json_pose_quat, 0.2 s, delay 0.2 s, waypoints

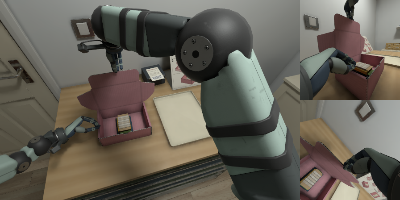R 600 -3 295, -15 0 -99, 99 0 -15, 0, tips 12 34 105, 18 41 105, 3 39 103, -11 42 102. L 495 118 97, -11 -86 -50, -82 36 -44, 0, tips 12 -38 103, 18 -44 106, 3 -41 105, -10 -41 101. Base. Head -14 49. Camera 127 -17 637, 64 -16 -75, -25 -97 0
{"right": {"position": [0.600, -0.003, 0.295], "rotation": [0.053, -0.704, -0.707, 0.050], "gripper": 0.000, "thumb": [0.012, 0.034, 0.105], "index": [0.018, 0.041, 0.105], "middle": [0.003, 0.039, 0.103], "ring": [-0.011, 0.042, 0.102]}, "left": {"position": [0.495, 0.118, 0.097], "rotation": [0.278, 0.379, -0.777, 0.418], "gripper": 0.000, "thumb": [0.012, -0.038, 0.103], "index": [0.018, -0.044, 0.106], "middle": [0.003, -0.041, 0.105], "ring": [-0.010, -0.041, 0.101]}, "base": [0.000, 0.000, 0.000], "head": [-0.250, 0.850]}

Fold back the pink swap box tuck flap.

{"right": {"position": [0.592, -0.002, 0.285], "rotation": [0.045, -0.704, -0.707, 0.045], "thumb": [0.013, 0.042, 0.102], "index": [0.017, 0.034, 0.102], "middle": [0.003, 0.037, 0.104], "ring": [-0.011, 0.038, 0.102]}, "left": {"position": [0.494, 0.118, 0.089], "rotation": [0.281, 0.383, -0.778, 0.411], "thumb": [0.012, -0.039, 0.103], "index": [0.018, -0.042, 0.105], "ring": [-0.010, -0.043, 0.102]}, "head": [-0.249, 0.850]}
